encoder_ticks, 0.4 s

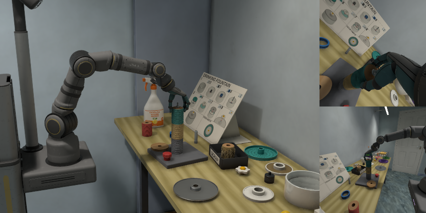R joints 40 17 46 93 -20 38 12, 566 -3 225, 1 0 -100, 100 -1 1, 47, tips 13 5 105, 18 65 105, 4 65 105. Torso joints 512. Base. Camera -48 -1522 722, 31 91 -28, 94 -33 0
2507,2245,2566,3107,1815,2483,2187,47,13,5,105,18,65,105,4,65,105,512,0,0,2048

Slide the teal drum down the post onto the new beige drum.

2508,2243,2569,3095,1820,2497,2182,52,13,3,105,18,68,105,4,68,105,512,0,0,2048
